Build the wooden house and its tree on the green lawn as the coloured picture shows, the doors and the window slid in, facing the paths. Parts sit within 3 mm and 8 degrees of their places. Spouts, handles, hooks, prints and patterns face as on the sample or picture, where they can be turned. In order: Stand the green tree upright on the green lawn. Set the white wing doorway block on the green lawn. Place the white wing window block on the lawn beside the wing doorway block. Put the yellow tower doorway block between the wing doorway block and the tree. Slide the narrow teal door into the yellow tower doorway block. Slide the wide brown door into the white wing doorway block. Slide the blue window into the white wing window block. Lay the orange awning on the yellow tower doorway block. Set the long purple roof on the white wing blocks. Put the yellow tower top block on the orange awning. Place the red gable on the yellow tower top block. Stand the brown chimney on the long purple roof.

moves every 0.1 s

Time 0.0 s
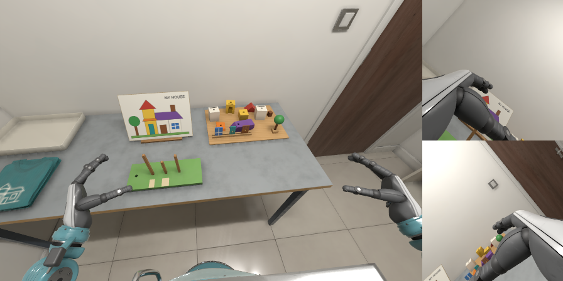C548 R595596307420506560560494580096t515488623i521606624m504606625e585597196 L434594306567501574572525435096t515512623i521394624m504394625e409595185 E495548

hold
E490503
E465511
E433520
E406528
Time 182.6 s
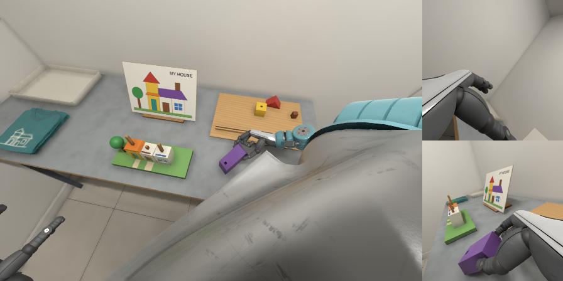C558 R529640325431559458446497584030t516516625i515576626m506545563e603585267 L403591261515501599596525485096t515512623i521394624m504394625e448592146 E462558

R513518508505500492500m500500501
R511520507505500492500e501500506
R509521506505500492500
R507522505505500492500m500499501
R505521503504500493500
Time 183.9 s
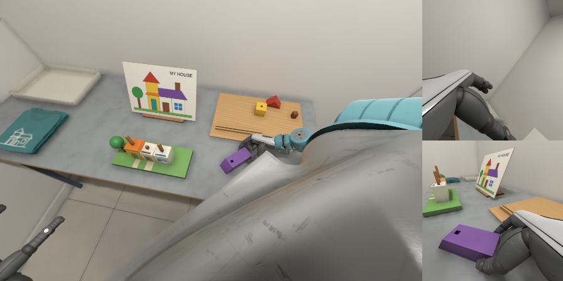C558 R536655330444575465445498584031t516515625i515578626m506544564e602586270 L404591261515501599596525485096t515512623i521394624m504394625e448592146 E462558

Rt500498500i500502499
Rt500497500i500503500
Rt500495500i500506500m500499504
Rt499496500m500500506
Rm500499507
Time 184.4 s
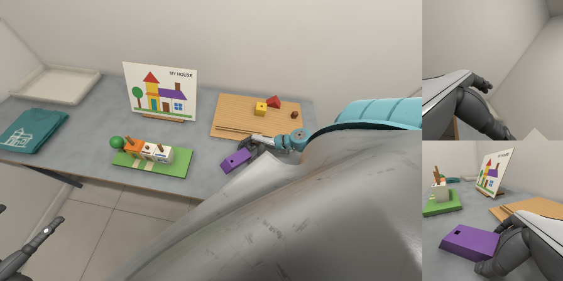C558 R536655330444575465446498584039t516510625i515584626m506544569e602586270 L404591261515501599596525485096t515512623i521394624m504394625e448592146 E462558

Rm500500506
hold
hold
R503493502m500500501
R508481506m500500501
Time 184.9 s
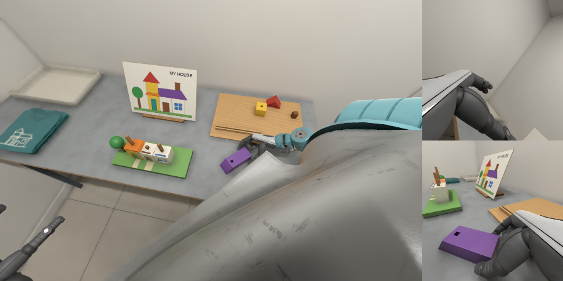C558 R537653330443575465446498584040t515509625i515584626m506543574e602586270 L404591261515501599596525485096t515512623i521394624m504394625e448592146 E462558

R512475508
R513477508
R510485506
R505493503
hold
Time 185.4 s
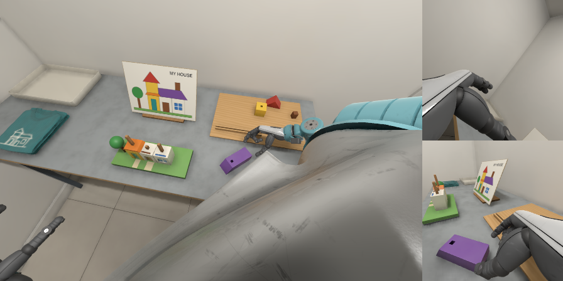C558 R541645333444575465446498584040t515509625i515584626m506544574e607580271 L404591261515501599596525485096t515512623i521394624m504394625e448592146 E462558

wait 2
Ri500501500m500500501
Rt500495501i501507501m500501512
Rt500488500i504514500m498514534
Rt500482499i505517499m498537546
Rt500484498i505513498m498557537
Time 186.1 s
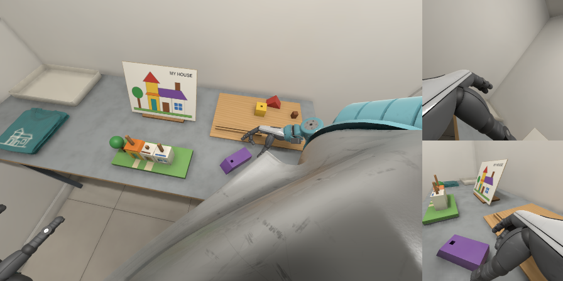C558 R541645333444575465446498584074t515494625i519601626m504565617e607580271 L404591261515501599596525485096t515512623i521394624m504394625e448592146 E462558

Ri503508498m500543517
Rm501525502
Rm500513499
hold
R500494500501500498500t500505501i500496500m500491500
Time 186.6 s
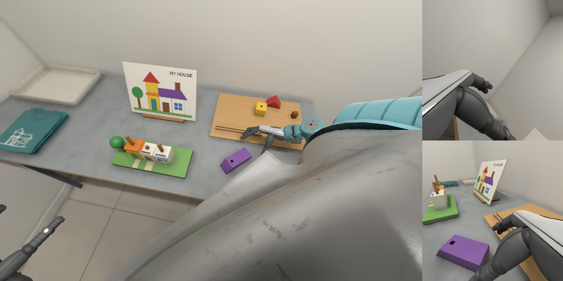C558 R541644333444575465446498584096t515488623i521603625m504605625e607580271 L404591261515501599596525485096t515512623i521394624m504394625e448592146 E462558

R500483500504500493500t500511501i500490500
R497478500508500488500t500515501i500491500m500488500e521466507
R492479501510500484500t500513500i500494498m500490500e521462514
R487482501511500483500t500510500i500493499m500495500e511477511
R482488501512499483500i500496500m500495500e497506498
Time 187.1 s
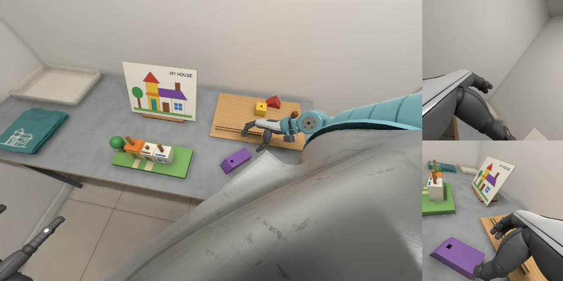C558 R538635334465591478445499583067t515506624i521588625m504588625e615567275 L404591261515501599596525485096t515512623i521394624m504394625e448592146 E462558

R480494503512500482500t500502500i500499500m500499500e482534488
R477500504513501481500t500505500i500498500m500498500e472547487
R474504501514501478500t500501500i500499500
R473507497515501476500t500502500i500498500
R474509494516501476500t500499500
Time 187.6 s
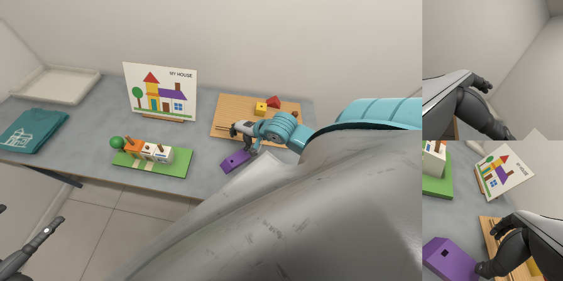C558 R526637334503600502445500584061t515510624i521586625m504586625e600588271 L404591261515501599596525485096t515512623i521394624m504394625e448592146 E462558

R478512489516501476500
R485514483515501476500
R492515480514501477500
R497513480513500480500
R500512481511500484500
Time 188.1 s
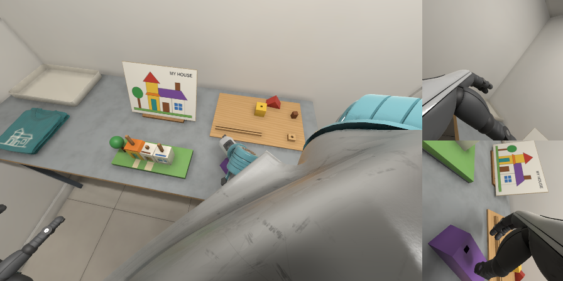C558 R522643327538589524447500585062t515509624i521586625m504586625e582602263 L404591261515501599596525485096t515512623i521394624m504394625e448592146 E462558

R501511482508500488500
R501509486504500493500
R501505493
hold
hold
hold
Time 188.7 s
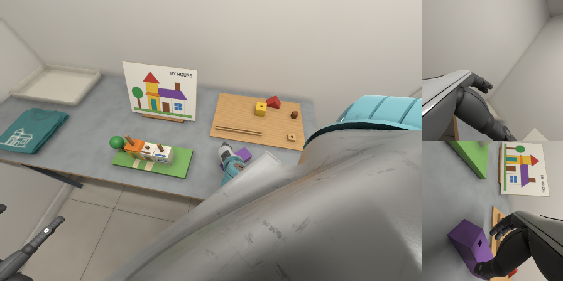C558 R522646321548582530447500585062t515509624i521586625m504586625e579602257 L403591261515501599596525485096t515512623i521394624m504394625e448592146 E462558

hold
R504509503500500499500
R507517505
R507519505
R505516503
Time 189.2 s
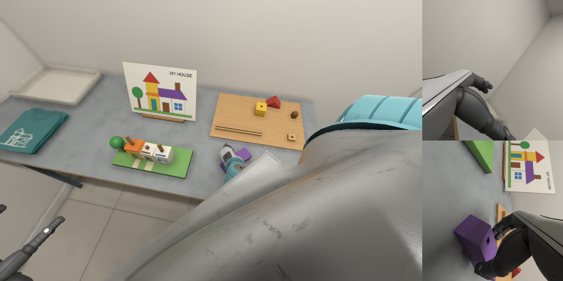C558 R525653323549582530447500585062t515509624i521586625m504586625e580602258 L403591261515501599596525485096t515512623i521394624m504394625e448592146 E462558

R503510501
hold
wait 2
Rt500505500i500495500m500495500
hold
Ri500495500m500495500
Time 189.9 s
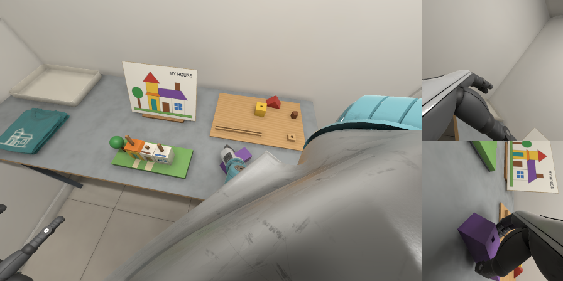C558 R525654323549582530447500585055t515512624i521582625m504582625e580602258 L404591261515501599596525485096t515512623i521394624m504394625e448592146 E462558

Rt500504500i500495500m500495500
Rt500504500i501495500m500495500
Rt500499500i501495500m500495500
Ri500495500m500499500
Rt500505500i500497500m500499500
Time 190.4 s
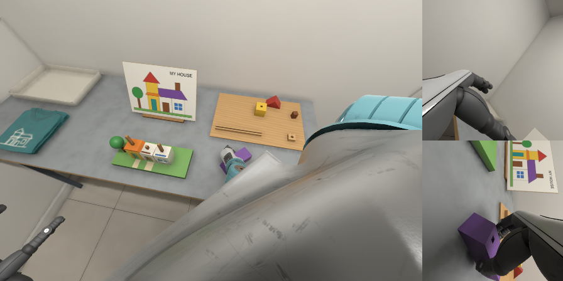C558 R525654323549582530447500585048t515513624i521576625m504577625e580602258 L404591261515501599596525485096t515512623i521394624m504394625e448592146 E462558

Rt501517498i499494499m500497499
Rt502526495i499489497m500494498
Ri499487497m500493498
Rt501524495i500483497m500490498
R500500500501500500500
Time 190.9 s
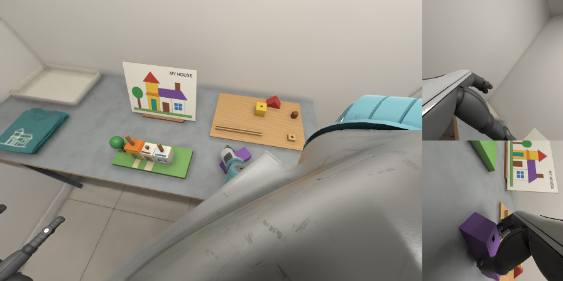C558 R525654323549582530447500585044t516517624i521577625m504577625e580602258 L404591261515501599596525485096t515512623i521394624m504394625e448592146 E462558

hold
R500500500
R499492501500499500500
R497479501500497500500
R490470503500490500500
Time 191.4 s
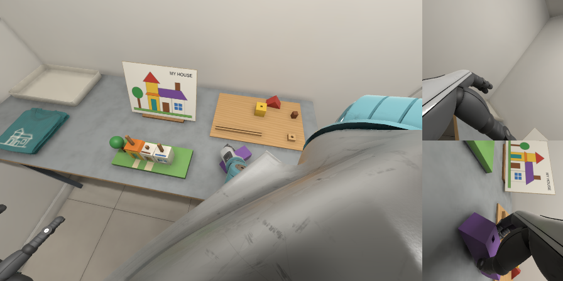C558 R525650324548582532445500584044t515517624i521576625m504576625e581601258 L404591261515501599596525485096t515512623i521394624m504394625e448592146 E462558

R480469506500481500500e512497524
R473472509500474500500
R472475510500471500500
R473478509500471500500
R473479509500471500500
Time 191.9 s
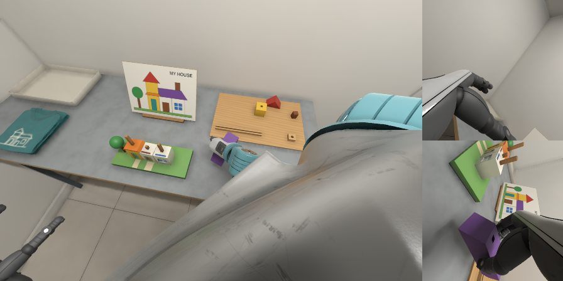C558 R511636328530581550414500551044t515517624i521576625m504576625e588598275 L404591261515501599596525485096t515512623i521394624m504394625e448592146 E462558

R473479509500471500500
R472479508500470500500
R472479507500470500500
R472479506499471501500
R472479505499471501500
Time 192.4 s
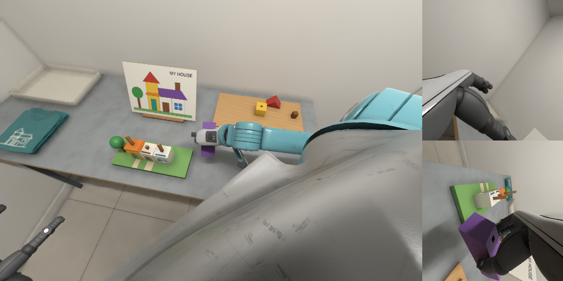C558 R495625333500581558400500499044t515517624i521576625m504576625e591588301 L404591261515501599596525485096t515512623i521394624m504394625e448592146 E462558

R472479504500471500500
R472479503500471500500
R471479502499470500500
R470481501499470500500
R468483500499471500500
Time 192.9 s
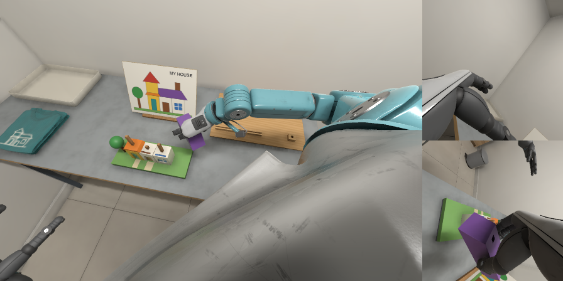C558 R481615333473582551412501452044t515517624i521576625m504576625e584575323 L404591261515501599596525485096t515512623i521394624m504394625e448592146 E462558

R467486499500471501500
R466489497500470501500
R465495494500470500500
R465500492499470500500
R465505490499472500500
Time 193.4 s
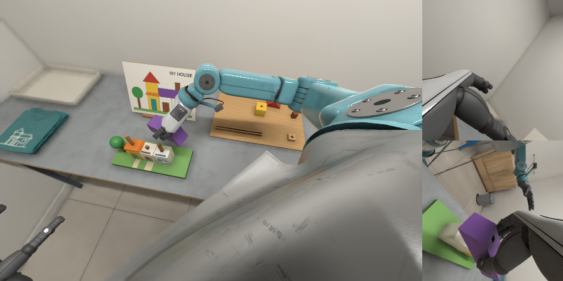C558 R462610331450582529450500413044t515517624i521576625m504576625e563576333 L404591261515501599596525485096t515512623i521394624m504394625e448592146 E462558

R466508490500476501500
R471510490501483501500
R478511492501491500500
R487509495500496500500
R495504498500499500500
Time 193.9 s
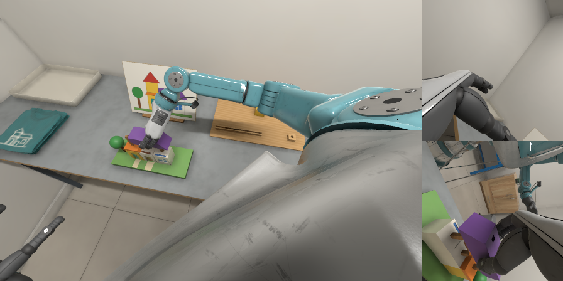C558 R446615326443582511481500402044t515517624i521576625m504576625e544579333 L404591261515501599596525485096t515512623i521394624m504394625e449592146 E462558

hold
R500500500
hold
R500501500
R501503500500501500500
